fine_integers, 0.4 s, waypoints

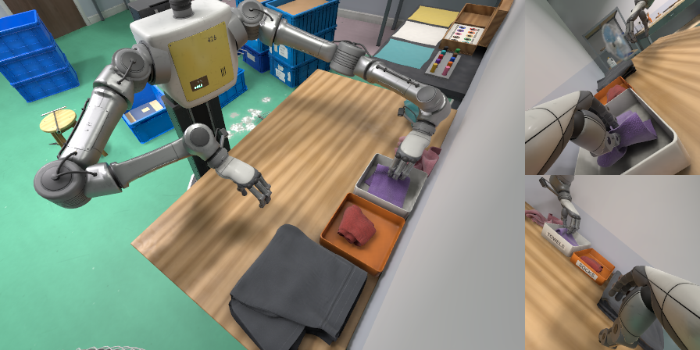R 561 -154 943, 20 7 -98, 92 33 21, 61, tips 12 12 134, 25 89 135, 7 89 135, -11 90 131. L 773 276 873, 5 -22 -97, -23 95 -22, 1, tips 18 -45 133, 25 -64 135, 6 -62 135, -11 -58 131. Base. Camera 955 -396 1601, -51 36 -78, 64 76 -7
56127,-15350,94297,17319,24602,2586,6070,1231,1247,13418,2490,8930,13541,666,8945,13548,-1108,8985,13123,77328,27597,87273,-3673,30746,-3461,138,1780,-4526,13266,2492,-6351,13544,642,-6217,13497,-1091,-5811,13100,0,0,0

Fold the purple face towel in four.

56112,-15327,94311,17321,24602,2612,6115,1211,1236,13417,2487,8932,13542,662,8989,13551,-1104,9004,13124,76988,28866,86089,-3700,30871,-2666,0,1878,-5812,12766,2355,-5355,13207,629,-5894,13329,-1092,-5855,13101,-13,-32,-2
